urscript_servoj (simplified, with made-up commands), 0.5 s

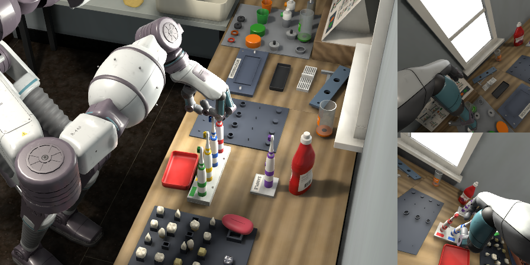R joints 117 24 -85 127 47 -96 89, 596 105 160, -1 0 -100, 99 17 -1, 11, tips 24 36 133, 26 80 135, 9 55 92. L joints 20 66 56 113 77 -97 3, 513 653 318, 0 0 -100, -100 0 0, 119, tips 21 13 152, 30 -130 154, 6 -130 154. Torso joints 290. Camera 1278 -934 1269, -41 60 -68, 83 55 -2
right: servoj([2.0397, 0.4197, -1.4907, 2.2102, 0.8278, -1.6713, 1.5481])
right: rq_move(231)
right: set_thumb([0.024, 0.036, 0.133])
right: set_index([0.026, 0.080, 0.135])
right: set_middle([0.009, 0.055, 0.092])
left: servoj([0.3546, 1.1449, 0.9758, 1.9783, 1.3424, -1.6864, 0.0472])
left: rq_move(0)
left: set_thumb([0.021, 0.013, 0.152])
left: set_index([0.030, -0.130, 0.154])
left: set_middle([0.006, -0.130, 0.154])
set_torso([0.290])

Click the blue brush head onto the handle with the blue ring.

right: servoj([2.0157, 0.4216, -1.5086, 2.2020, 0.7957, -1.6563, 1.5461])
right: set_middle([0.009, 0.054, 0.094])
left: servoj([0.3546, 1.1478, 0.9710, 1.9751, 1.3423, -1.6829, 0.0477])
